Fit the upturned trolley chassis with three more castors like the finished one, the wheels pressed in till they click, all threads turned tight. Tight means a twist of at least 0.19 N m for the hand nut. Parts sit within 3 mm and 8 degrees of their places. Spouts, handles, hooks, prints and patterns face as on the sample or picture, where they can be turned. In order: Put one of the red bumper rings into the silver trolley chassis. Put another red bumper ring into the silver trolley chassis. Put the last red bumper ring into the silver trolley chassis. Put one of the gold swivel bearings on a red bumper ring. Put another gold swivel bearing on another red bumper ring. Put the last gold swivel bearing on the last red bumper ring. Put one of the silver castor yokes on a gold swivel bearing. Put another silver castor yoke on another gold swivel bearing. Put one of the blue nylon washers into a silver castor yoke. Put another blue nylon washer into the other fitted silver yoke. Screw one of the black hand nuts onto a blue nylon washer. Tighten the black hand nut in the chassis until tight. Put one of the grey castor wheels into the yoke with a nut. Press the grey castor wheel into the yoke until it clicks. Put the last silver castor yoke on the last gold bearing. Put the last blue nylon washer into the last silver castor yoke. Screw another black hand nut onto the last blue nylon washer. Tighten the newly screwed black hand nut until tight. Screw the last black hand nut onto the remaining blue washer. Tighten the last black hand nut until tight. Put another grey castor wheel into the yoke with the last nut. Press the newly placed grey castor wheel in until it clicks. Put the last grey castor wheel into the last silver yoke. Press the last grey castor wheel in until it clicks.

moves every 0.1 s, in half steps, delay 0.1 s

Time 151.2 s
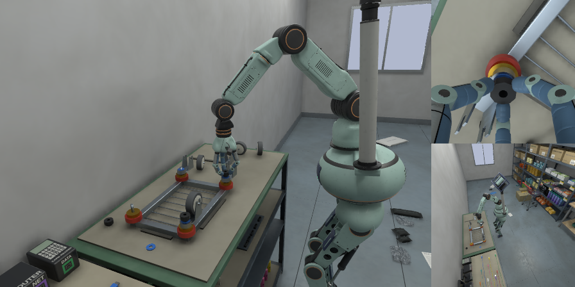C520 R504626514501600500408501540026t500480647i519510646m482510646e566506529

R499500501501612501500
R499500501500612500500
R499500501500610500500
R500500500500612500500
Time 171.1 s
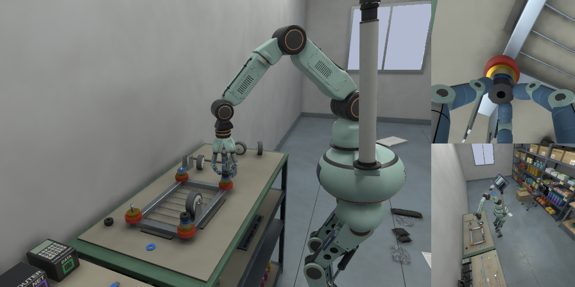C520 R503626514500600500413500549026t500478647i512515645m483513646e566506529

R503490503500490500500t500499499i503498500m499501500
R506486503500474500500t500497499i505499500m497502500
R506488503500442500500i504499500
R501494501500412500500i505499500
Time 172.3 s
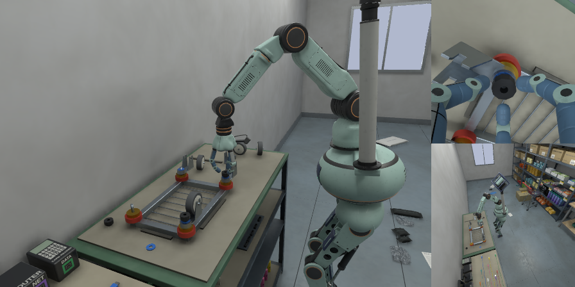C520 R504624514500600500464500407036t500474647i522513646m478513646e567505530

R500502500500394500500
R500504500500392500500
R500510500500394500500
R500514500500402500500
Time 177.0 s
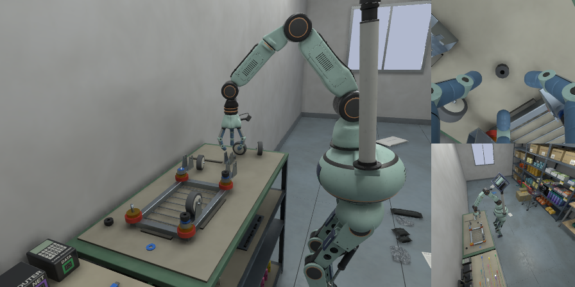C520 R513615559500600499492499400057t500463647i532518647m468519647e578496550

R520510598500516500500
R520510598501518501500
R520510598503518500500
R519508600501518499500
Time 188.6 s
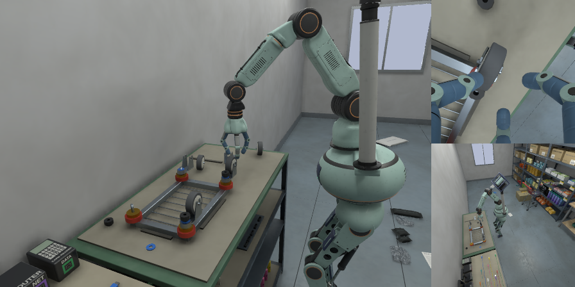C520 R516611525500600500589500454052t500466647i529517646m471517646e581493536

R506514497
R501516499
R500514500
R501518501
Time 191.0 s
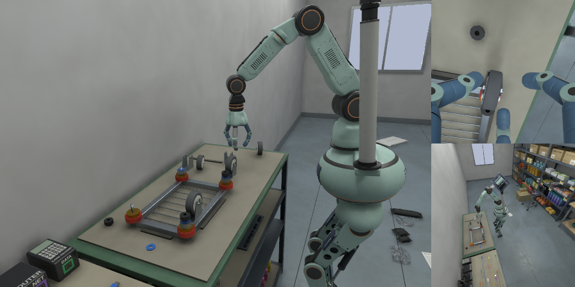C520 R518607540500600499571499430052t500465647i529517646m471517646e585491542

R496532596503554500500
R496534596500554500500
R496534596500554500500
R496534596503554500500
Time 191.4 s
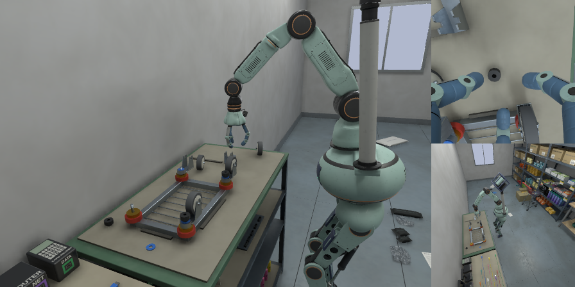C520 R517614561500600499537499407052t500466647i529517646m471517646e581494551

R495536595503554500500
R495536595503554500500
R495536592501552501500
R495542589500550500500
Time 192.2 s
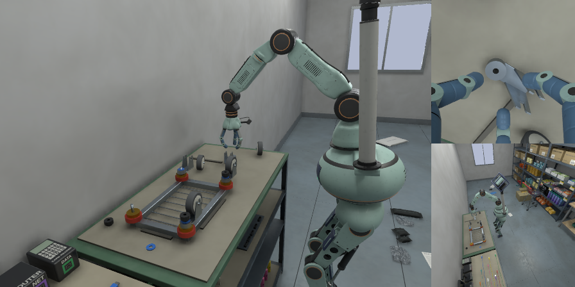C520 R515631599500600499463500407052t500466647i529517646m471517646e571508570

hold
hold
hold
R500514500
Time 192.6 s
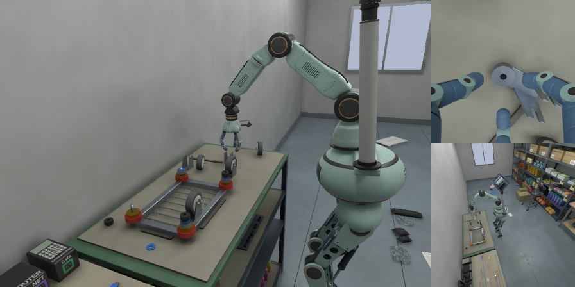C520 R515634601500600500460500408052t500466647i529517646m471517646e569511572

R500528500500498500500
R500538500500496500500
R500540500500496500500
R500534500
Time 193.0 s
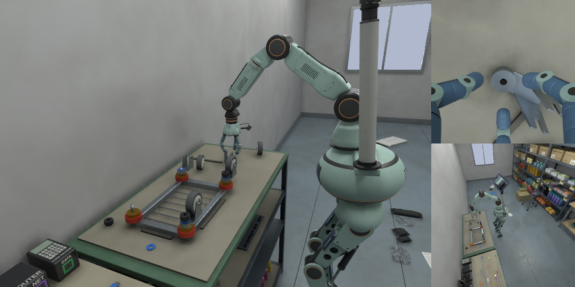C520 R515639601500600500462500408052t500466647i529517646m471517646e567514573

R500524500
R500516500
R500510500
hold
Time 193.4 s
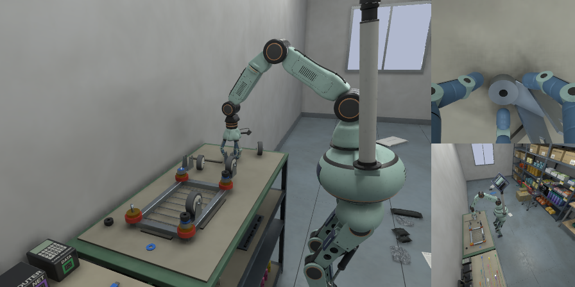C520 R515645601500600500463500407052t500466647i529517646m471517646e565517574

hold
hold
Rt500512500i490494500m510494500
hold
Rt500513500i490494500m510494500
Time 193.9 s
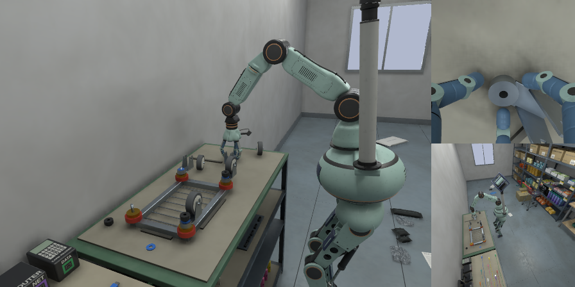C520 R515645601500600500463500407048t500468647i527516647m473516646e565517574

Rt500503499i497498499m503498499
R500502500t500509495i489493494m511493494
Rt500516492i480488489m520488489
Rt500519490i477486486m523487486
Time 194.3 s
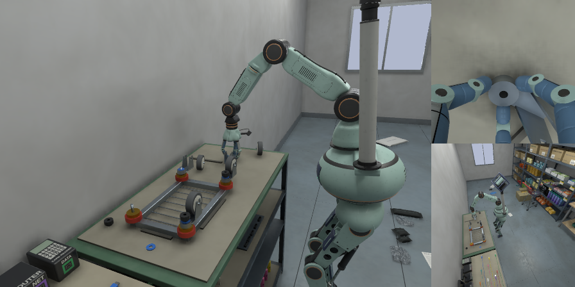C520 R515646601500600500463500407032t500477647i521512647m479512646e565517574

Rt500518491m522488487
Ri477488487
Rm522488488
hold
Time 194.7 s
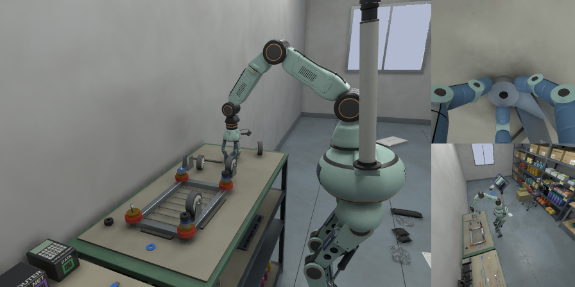C520 R515646601500600500463500407030t500478646i520511646m480511646e565518574

hold
R500486500500502500500
R497472500500510500500
R491460503500524500500
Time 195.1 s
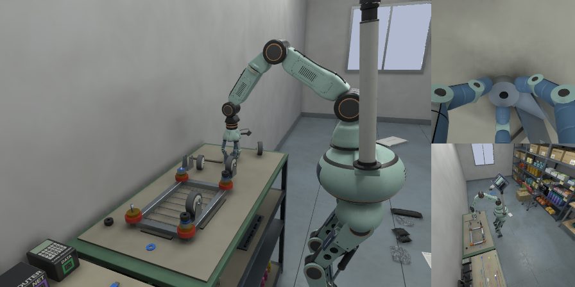C520 R515645601500600500462500407030t500478645i520512646m480511646e565517574

R489456502500540500500
R484460504500554500500
R481468506500564500500t500516493i478486487m523489487
R480474505500568500500
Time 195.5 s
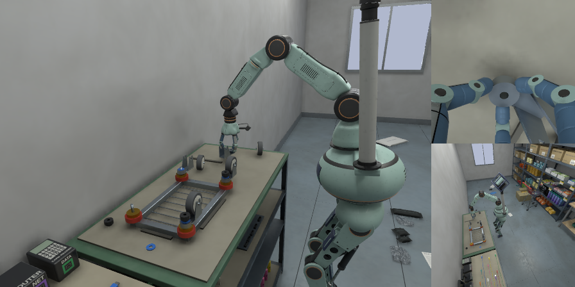C520 R513636602500600500438500422030t500478645i520513646m479511646e567513573

R480476505500570500500
R480478505500570500500
R480478505500570500500
R480478505500570500500
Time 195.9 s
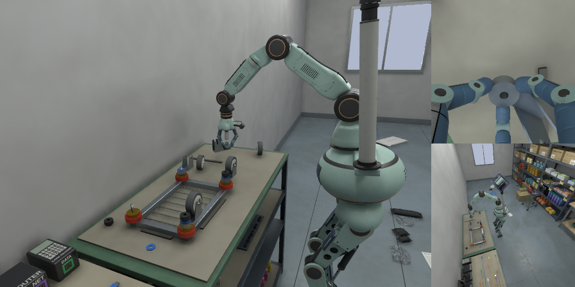C520 R509631603501600500407501463030t500478645i520512646m480512646e567513572

R481478506500568503500
R481480506500568503500
R481478506500570500500
R480478505500568500500
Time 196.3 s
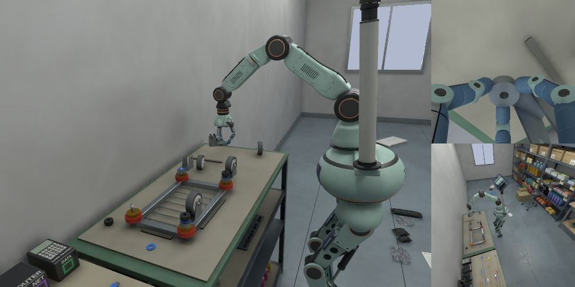C520 R505627605500600500401500514030t500478645i520512646m480512646e567513572

R480478505500568500500
R480478505500570500500
R480478505501570501500m524489487
R481478506501568501500
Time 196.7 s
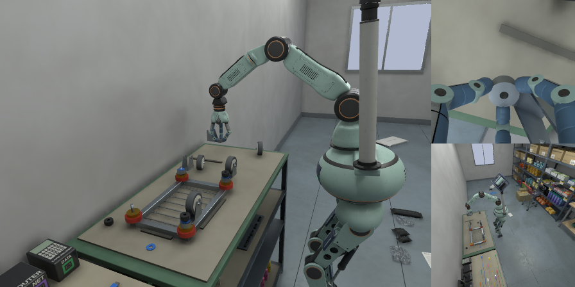C520 R500622606500600500421501561030t500478645i520512646m480512646e566515572

R481478506501570501500
R480478505500570500500
R480478505500570500500
R481478506500570500500
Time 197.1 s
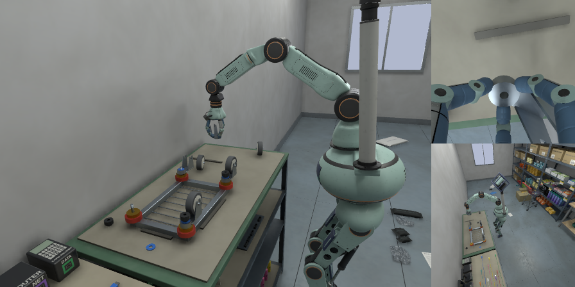C520 R496618607500600500461500592030t500478645i520512646m480512646e565516572

R481478506501568501500
R480478505501568501500
R480478505500566500500
R484482504500556500500
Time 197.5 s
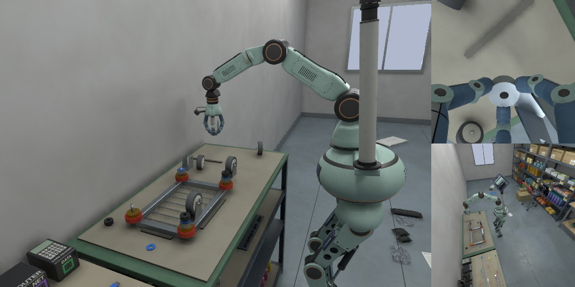C520 R492613608499600500512500599030t500478645i520512646m480512646e564518572

R490488504501540499500
R496492501501520499500
hold
R500498500
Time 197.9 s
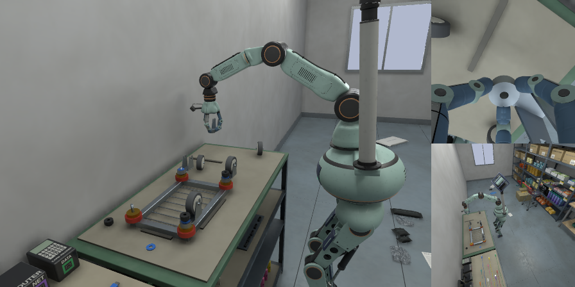C520 R489610609500600500542500591030t500478645i520512646m480512646e563519573

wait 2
B500501500
Ri477488486 B500503500
B500505500
B500508500
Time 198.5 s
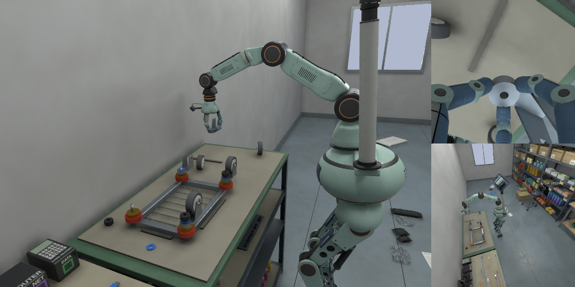C520 R489610609500600500542500591030t500478645i520512646m480512646e562519572

B500510500
B501512500
B501514500
B500516500
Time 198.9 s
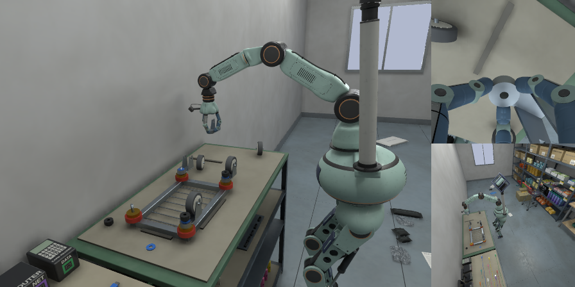C520 R487610605500600500542500591030t500478645i520512646m480512646e561519569

B500518500
B500520500
B501522500
B501524500
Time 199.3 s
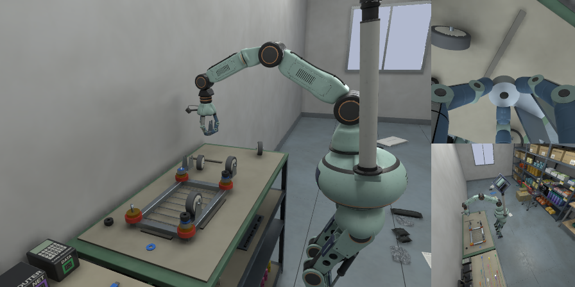C520 R484610598500600500542500591030t500478645i520512646m480512646e558519562

B501525500
B500527500
B500529501
B501530501
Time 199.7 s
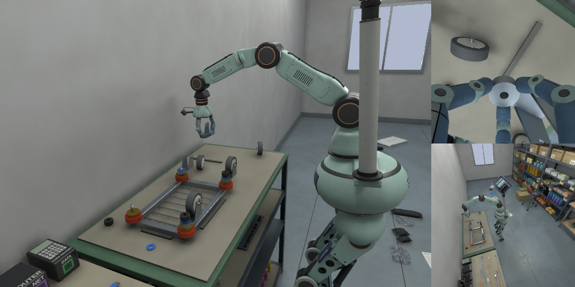C520 R480610588500600500542500591030t500478645i520512646m480512646e553519552

B501532500
Rt500515494m525489486 B501533500
B501534500
B501535500
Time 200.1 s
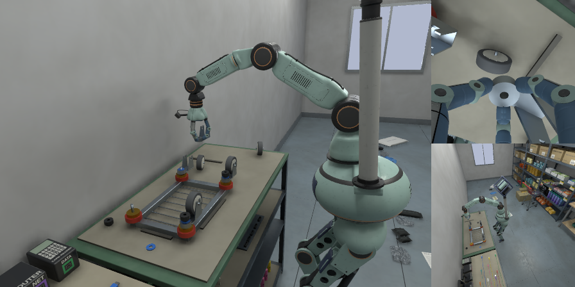C520 R474610575500600500542500591030t500478645i520512646m480512646e547519539

B501537500
B501538500
B501538500
B501539500
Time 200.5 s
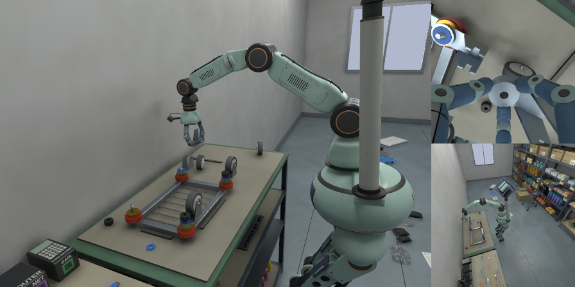C520 R467610561500600500542500591030t500478646i520512646m480512646e541519525

B501540501
B501540501
B501540500
B501540500
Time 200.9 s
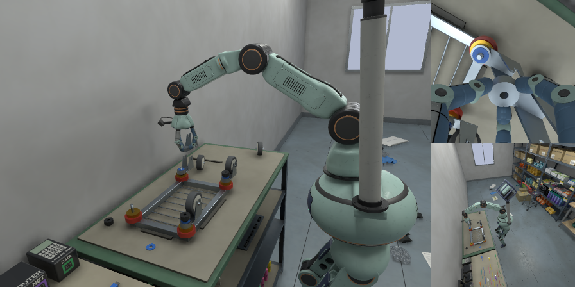C520 R460610545500600500541500591030t500478646i520512646m480512646e534519509

B501540500
B501541500
B501540500
B501540500
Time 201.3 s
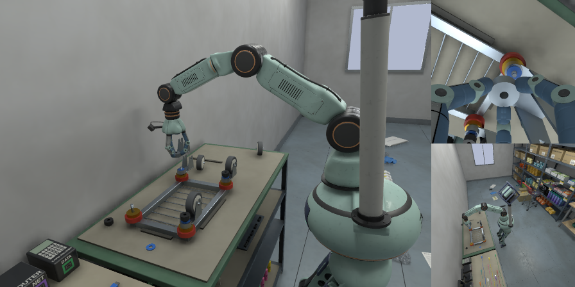C520 R453610529500600500541500591030t500478646i520512646m480512646e526519493

B501540500
B501540500
B501539501
B501538501
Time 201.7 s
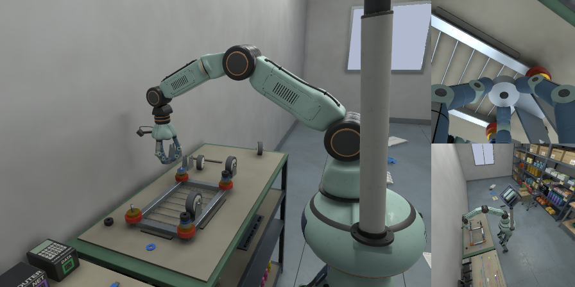C520 R446610513500600500541500591030t500478646i520512646m480512646e519519477

B501537500
B500536500
B500536500
B501534500
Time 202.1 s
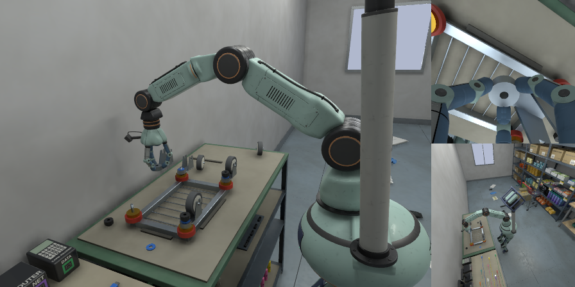C520 R439610498500600500541500591030t500478646i520512646m480512646e513519462

B501533500
B501531500
B501530500
B501528500
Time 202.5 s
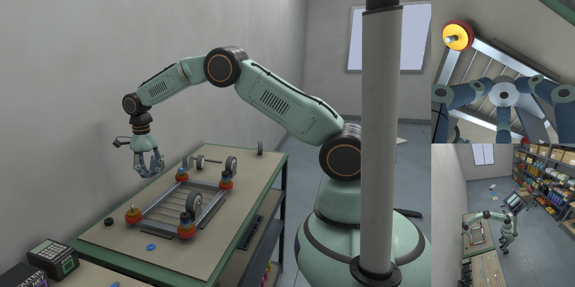C520 R433610485500600500541500591030t500478646i520512646m480512646e507519449

B500527501
B500525501
B501523500
B501521500
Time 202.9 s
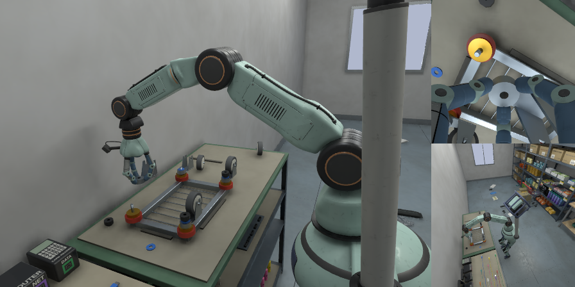C520 R428610474500600500541500591030t500478646i520512646m480512646e502519438

B501520500
B500518500
B500515500
B500513500
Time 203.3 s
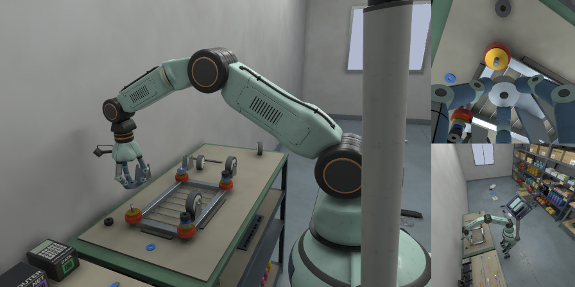C520 R425610466500600500541500591030t500478646i520512646m480512646e498519430

B500511500
B500509500
B501507500
B501505500
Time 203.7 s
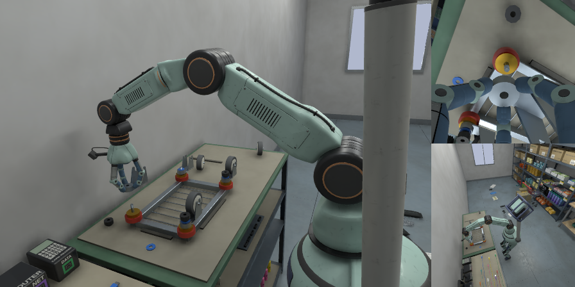C520 R423610461500600500541500591030t500478646i520512646m480512646e496519426

hold
hold
hold
hold
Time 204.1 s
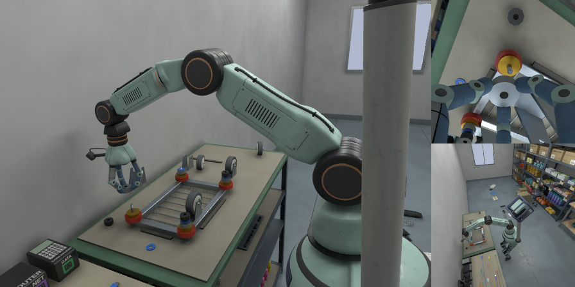C520 R422610460500600500541500591030t500478646i520512646m480512646e496519424

hold
R501516504501498499500
R504532510504496499500
R507540513506494497500
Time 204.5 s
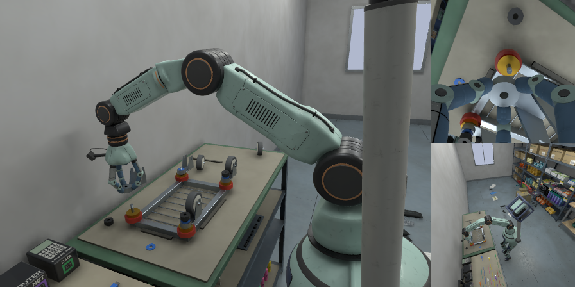C520 R422612461500600500541500591030t500478646i520512646m480512646e495520425

R505536512506494497500
R503520506
R501504501
hold
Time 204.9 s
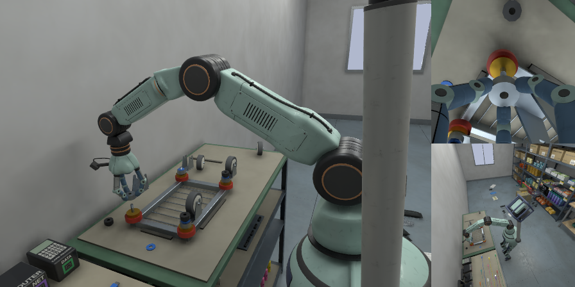C520 R423619463502600503537496593030t500478646i520512646m480512646e494523426

hold
R500510500
R501520501
R501524501
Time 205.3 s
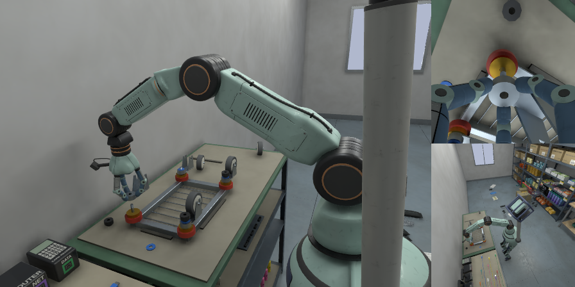C520 R423620463502600504538496593030t500478646i520512646m480512646e494523426

R500520500m524488485
R500514500
R500510500
R500508500
